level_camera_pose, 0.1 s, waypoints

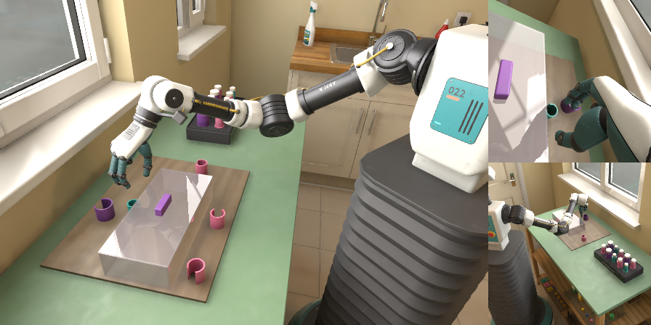R -249 504 676, 0 100 1, -66 0 -75, 45, tips 15 17 125, 24 77 126, 7 77 125, -10 40 66, -21 39 60. Base. Camera 616, 3 55 83, 100 -5 0
R438626419500600501434500425045t500500500i500500500m500500500r500500500l500500500 B500500500

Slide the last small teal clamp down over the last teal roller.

R436632414500600500450500413045
